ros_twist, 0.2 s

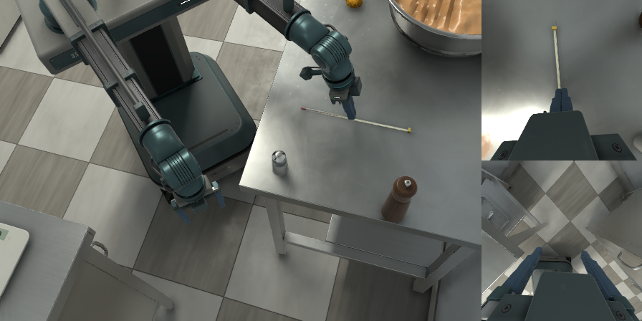R 701 -99 32, 0 0 -100, -6 -100 0, 80. L 660 340 40, 19 19 -96, 71 -71 0, 0. Camera 1142 -79 1093, -43 10 -90, 46 88 -12

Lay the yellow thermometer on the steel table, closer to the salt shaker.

right_twist: {linear: {x: 0.000, y: 0.000, z: 0.000}, angular: {x: 0.00, y: 0.00, z: 0.00}}
right_gripper: {position: 0.080}
left_twist: {linear: {x: 0.007, y: 0.015, z: 0.003}, angular: {x: 0.02, y: -0.02, z: -0.02}}
left_gripper: {position: 0.000}
